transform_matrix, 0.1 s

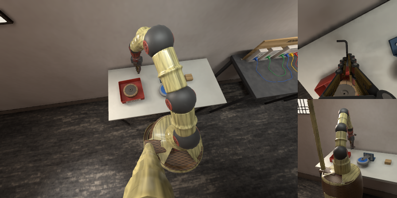R 649 275 915, 1 0 -100, -29 -96 0, 6. Camera 36 194 1731, 36 -1 -93, -3 -100 0
matrix: 0.957 -0.291 0.008 0.649 -0.291 -0.957 -0.002 0.275 0.008 0.000 -1.000 0.915; gripper: 0.006

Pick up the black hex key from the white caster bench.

matrix: 0.975 -0.219 -0.038 0.640 -0.221 -0.974 -0.052 0.261 -0.026 0.059 -0.998 0.975; gripper: 0.000
